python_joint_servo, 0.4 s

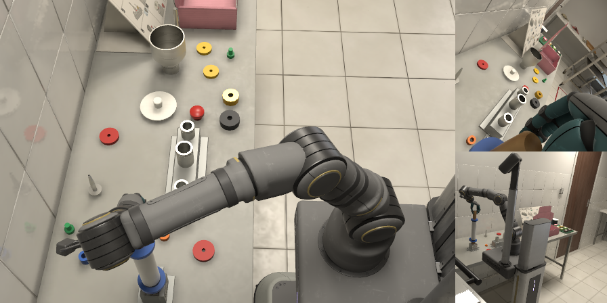R joints -12 26 17 69 -39 105 119, 484 75 347, 0 0 -100, -7 -100 0, 22, tips 9 20 104, 19 56 105, 4 54 105. Torso joints 576. Base. Camera 301 469 1214, 3 -54 -84, -100 -4 0
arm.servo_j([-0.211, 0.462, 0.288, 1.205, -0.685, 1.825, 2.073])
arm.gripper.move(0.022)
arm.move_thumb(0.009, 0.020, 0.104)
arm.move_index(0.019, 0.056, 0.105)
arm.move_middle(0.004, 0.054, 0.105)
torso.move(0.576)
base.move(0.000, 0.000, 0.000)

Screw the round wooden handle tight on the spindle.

arm.servo_j([-0.212, 0.459, 0.289, 1.201, -0.688, 1.827, 2.063])
arm.gripper.move(0.028)
arm.move_thumb(0.010, 0.017, 0.104)
arm.move_index(0.019, 0.059, 0.105)
arm.move_middle(0.004, 0.058, 0.105)
